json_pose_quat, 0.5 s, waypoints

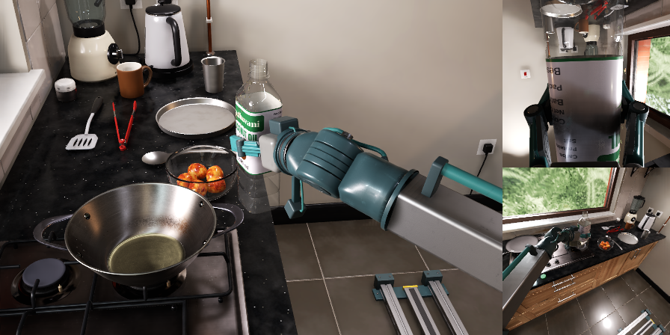R 856 704 300, 89 33 -31, -35 94 0, 59. Camera 47 795 751, 84 -9 -53, -10 -99 0
{"arm": {"position": [0.856, 0.704, 0.300], "rotation": [0.579, -0.145, 0.795, 0.104], "gripper": 0.059}}

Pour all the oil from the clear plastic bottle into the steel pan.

{"done": true}
